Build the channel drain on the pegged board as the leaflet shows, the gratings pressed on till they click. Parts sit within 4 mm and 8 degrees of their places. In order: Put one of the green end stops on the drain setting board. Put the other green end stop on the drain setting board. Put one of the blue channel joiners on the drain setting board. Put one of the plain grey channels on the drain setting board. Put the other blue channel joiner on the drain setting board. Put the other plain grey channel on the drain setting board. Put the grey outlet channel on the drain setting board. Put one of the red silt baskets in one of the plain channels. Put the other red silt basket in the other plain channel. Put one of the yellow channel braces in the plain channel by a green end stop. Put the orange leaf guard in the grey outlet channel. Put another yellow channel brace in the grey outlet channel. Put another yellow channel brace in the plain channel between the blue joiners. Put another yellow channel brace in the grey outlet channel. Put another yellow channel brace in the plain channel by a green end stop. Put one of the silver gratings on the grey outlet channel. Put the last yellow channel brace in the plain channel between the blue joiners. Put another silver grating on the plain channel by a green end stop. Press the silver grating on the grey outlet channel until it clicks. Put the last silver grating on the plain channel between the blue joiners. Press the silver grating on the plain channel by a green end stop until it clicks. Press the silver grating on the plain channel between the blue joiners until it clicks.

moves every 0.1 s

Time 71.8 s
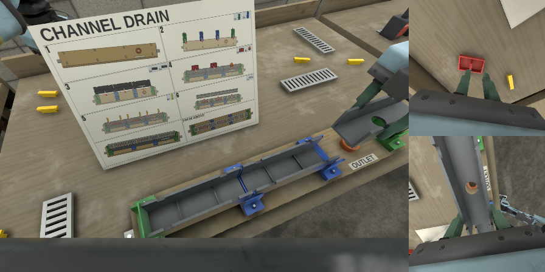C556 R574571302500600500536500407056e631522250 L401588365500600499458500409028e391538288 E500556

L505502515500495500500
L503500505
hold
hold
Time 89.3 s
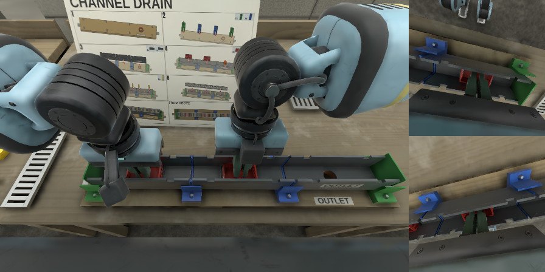C556 R514591285499598479600501499005e590528291 L463591285500600500400500500005e387544286 E500556

hold
R500502500500500500513 L500502500500500500513
hold
hold
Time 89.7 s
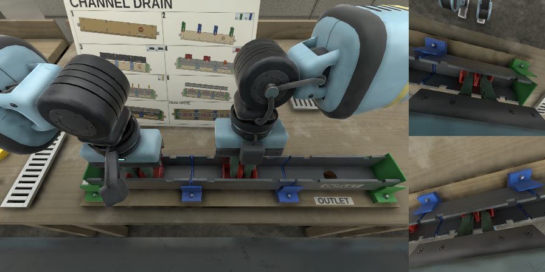C556 R514592285499598479600500499018e590528291 L463592285500600500400500500018e387544285 E500556

hold
R500497500 L500497500
R500486500 L500486500
R500473500 L500473500
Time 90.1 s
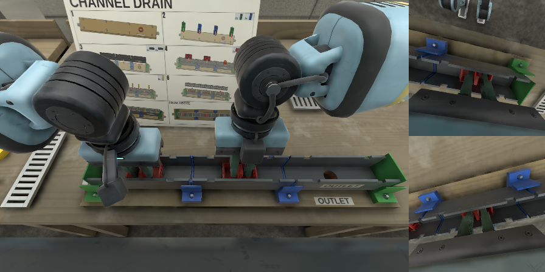C556 R514589285499598479600501499018e590527290 L463589285500600500400500500018e387543285 E500556

R500460500 L500460500
R500453500e502475493 L500453500e502471500
R500455500e500475493 L500455500e503471500
R500463500e500480494 L500463500e503478500
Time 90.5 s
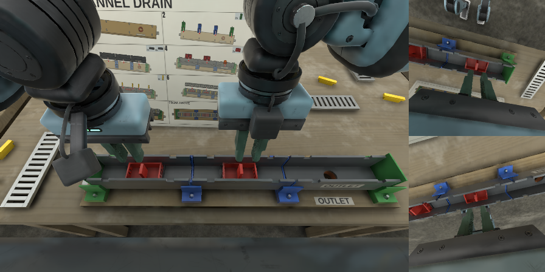C556 R514570285499598480600501499018e591517288 L463570285500600501400500500018e388532286 E500556

R500478500e499490497 L500478500
Re499496499
hold
hold
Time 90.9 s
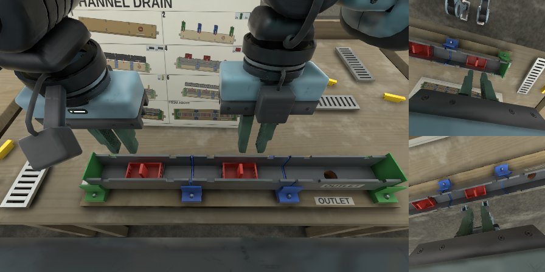C556 R514565285499598479600501499018e590514287 L463565285500600500400500500018e389528286 E500556

hold
hold
B504500500
B514500500
B528500500
